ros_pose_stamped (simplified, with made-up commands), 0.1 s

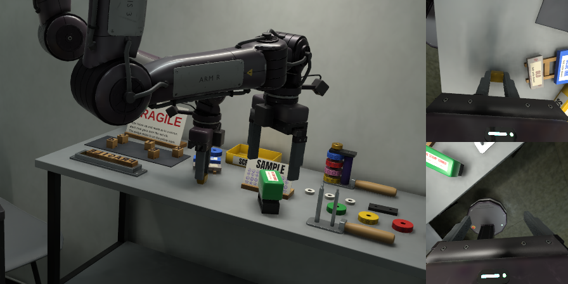R 412 -165 972, 0 0 -100, 0 -100 0, 110. L 474 162 826, 0 0 -100, 78 62 0, 25. Base. Camera -275 -949 1329, 55 78 -30, 83 -55 9
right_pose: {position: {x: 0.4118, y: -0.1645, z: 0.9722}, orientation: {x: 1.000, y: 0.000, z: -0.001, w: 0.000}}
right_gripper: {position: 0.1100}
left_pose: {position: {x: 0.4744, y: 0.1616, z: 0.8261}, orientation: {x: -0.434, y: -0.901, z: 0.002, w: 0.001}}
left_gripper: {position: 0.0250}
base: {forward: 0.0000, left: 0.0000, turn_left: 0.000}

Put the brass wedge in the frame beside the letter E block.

right_pose: {position: {x: 0.4116, y: -0.1646, z: 0.9723}, orientation: {x: 1.000, y: 0.000, z: -0.001, w: 0.000}}
left_pose: {position: {x: 0.4745, y: 0.1619, z: 0.8343}, orientation: {x: -0.434, y: -0.901, z: 0.002, w: 0.001}}
left_gripper: {position: 0.0000}
base: {forward: 0.0000, left: 0.0001, turn_left: 0.000}
